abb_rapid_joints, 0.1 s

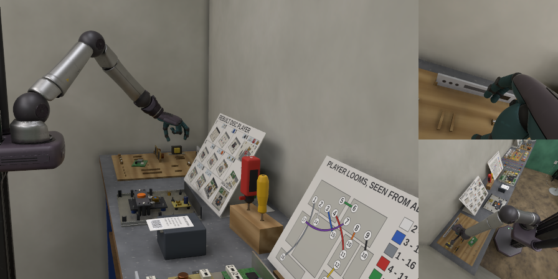R joints -41 52 -1 79 109 -33 -62, 628 363 939, 21 14 -97, 94 -29 16, 61, tips 15 9 125, 23 84 125, 7 84 125, -10 40 66, -22 39 60. Torso joints 719. Base. Camera 223 -1646 1368, 26 94 -21, 96 -26 1
MoveAbsJ [-41.1,52.1,-1.2,78.7,109.5,-32.7,-62.4], vmax, fine, tool0;
g_MoveTo 60.6;
Set_thumb [14.8,8.7,124.7];
Set_index [23.3,84.4,125.5];
Set_middle [6.6,84.2,125.4];
Set_ring [-9.8,40.2,66.1];
Set_little [-21.6,38.8,59.7];
Set_torso [718.8];
Set_base [0.0,0.0,0.0];

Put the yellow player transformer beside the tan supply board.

MoveAbsJ [-42.0,59.8,3.0,65.0,111.5,-32.7,-73.2], vmax, fine, tool0;
g_MoveTo 60.3;
Set_thumb [14.9,8.6,124.7];
Set_index [23.3,84.6,125.5];
Set_middle [6.6,84.1,125.4];
Set_ring [-9.9,40.1,66.1];
Set_little [-21.3,38.7,59.7];
Set_base [0.0,-0.1,0.0];
